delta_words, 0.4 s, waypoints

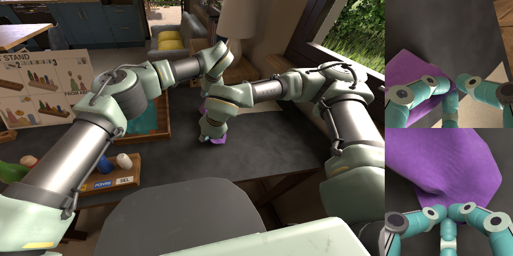R 63 435 344, -4 95 30, 20 30 -93, 3, tips 0 -11 146, 9 2 146, -7 3 146. L 77 374 550, 2 85 53, -21 -52 83, 7, tips 0 17 147, 8 -3 146, -8 -3 146. Base. Head -10 48. Camera 480, 0 75 66, 100 0 0

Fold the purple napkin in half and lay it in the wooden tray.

R up 3 tipaway 0 close 3t500500500i494500498m504498498 L right 0 close 7t500500499i497501498m504500498 B500500500 E500500
